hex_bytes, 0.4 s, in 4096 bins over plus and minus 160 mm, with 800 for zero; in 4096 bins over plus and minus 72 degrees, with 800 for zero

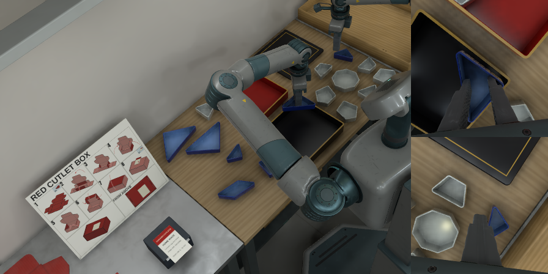R 312 1445 1446, -1 100 0, 40 1 92, 0. L 130 1454 1193, -1 100 -1, -1 1 100, 29. Base. Camera 2419, -12 80 59, 99 15 0

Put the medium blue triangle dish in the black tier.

7469478F67F97F7826FFF7C282C84080080080CBE6800800800
